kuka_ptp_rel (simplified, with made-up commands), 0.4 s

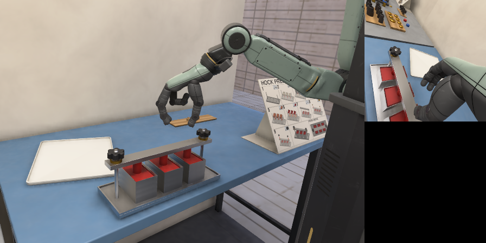R joints -80 -12 126 -7 -77 10, 154 402 198, 1 1 -100, 35 94 2, 49, tips 19 22 148, 31 90 150, 8 90 150, -13 48 80. Torso joints 810. Base. Camera -562 523 448, 93 -17 -33, -16 -99 6

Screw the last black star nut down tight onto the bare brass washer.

PTP_REL {A1 17.58, A2 -2.97, A3 2.25, A4 22.88, A5 -2.93, A6 -34.55}
GRIP(48.5)
